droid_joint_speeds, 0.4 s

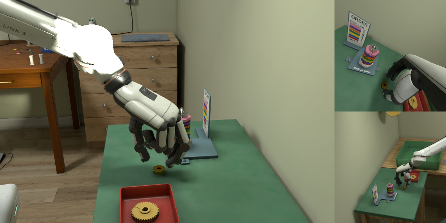R joints -9 -10 127 -47 42 49, 546 12 50, 0 0 -100, 89 -46 0, 42, tips 21 35 176, 34 98 178, 9 98 178, -14 57 94, -31 56 85. Torso joints 321. Base. Camera 393 -658 454, 24 89 -39, 97 -26 -1

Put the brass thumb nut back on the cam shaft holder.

[0.00, 0.07, 0.08, -0.10, -0.14, 0.20, 0.69, 0.000, 0.000, 0.000, 0.000, 0.000, 0.000, 0.000, 0.000, 0.000, 0.000, 0.000, 0.000, 0.000, 0.000, 0.000, 0.000, 0.000, 0.000, 0.000]
